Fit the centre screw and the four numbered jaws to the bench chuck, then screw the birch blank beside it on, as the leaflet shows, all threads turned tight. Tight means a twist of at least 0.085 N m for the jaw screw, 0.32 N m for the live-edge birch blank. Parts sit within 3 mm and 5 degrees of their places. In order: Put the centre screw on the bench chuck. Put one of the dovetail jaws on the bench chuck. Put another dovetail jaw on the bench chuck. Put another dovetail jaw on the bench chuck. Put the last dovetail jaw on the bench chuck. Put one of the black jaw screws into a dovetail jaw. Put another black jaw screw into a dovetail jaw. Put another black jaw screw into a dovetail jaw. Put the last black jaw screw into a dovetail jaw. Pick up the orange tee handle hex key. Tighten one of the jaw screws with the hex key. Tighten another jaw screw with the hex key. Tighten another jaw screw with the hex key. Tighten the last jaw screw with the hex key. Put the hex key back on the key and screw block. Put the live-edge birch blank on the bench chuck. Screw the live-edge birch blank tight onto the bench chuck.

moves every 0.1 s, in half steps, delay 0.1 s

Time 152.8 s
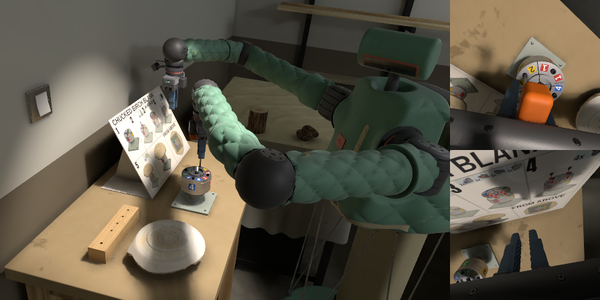C527 R460624586500600500524500597014e532586689 L491642526500600500507500400019e528586405

L502498498500608500500e493522507
L502498498500608500500
L502496498500602502500e492522509
L502492498500562500500
L502486498500508500500
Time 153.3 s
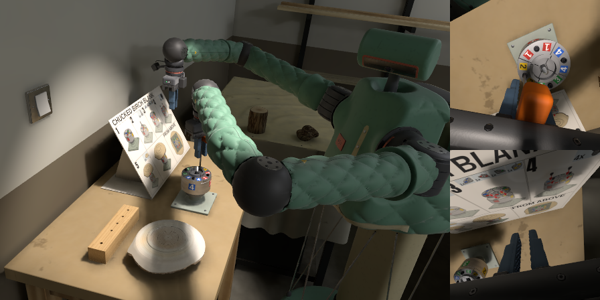C527 R460624586500600500524500597014e532586689 L491642526500600500418500442019e528590405

L502482498500452500500e499486504
L502482498500410502500
L504488499500394500500
L502490498500390500500e499486506
L501490496500392500500e501478504
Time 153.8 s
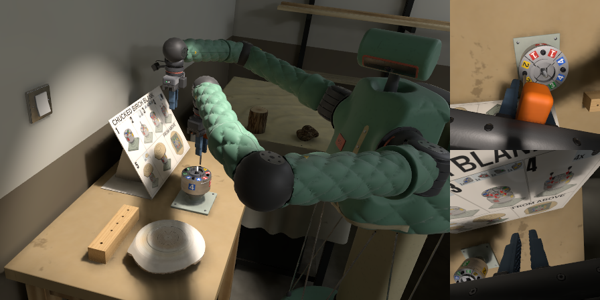C527 R460624586500600500524500597014e532586689 L491639526500600500456500410019e528587405

L505490497500392500500e499484508
L504494499500392500500e499486506
L504496499500388500500
L504496499500390500500e499488508
L502496498500390500500
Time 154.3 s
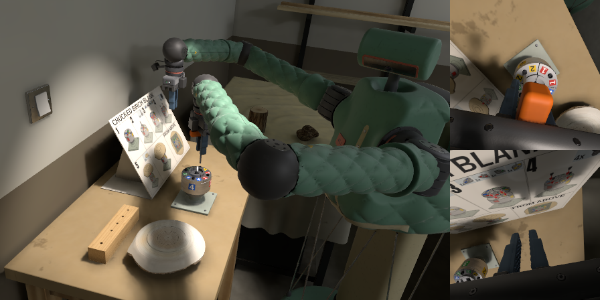C527 R460624586500600500524500597014e532586689 L491638526500600500555500416019e529580405

L502496498500390500500e501480508
L504498499500388500500
L504496499500388500500e501480508
L504496499500388500500
L504496499500390500500e500478510
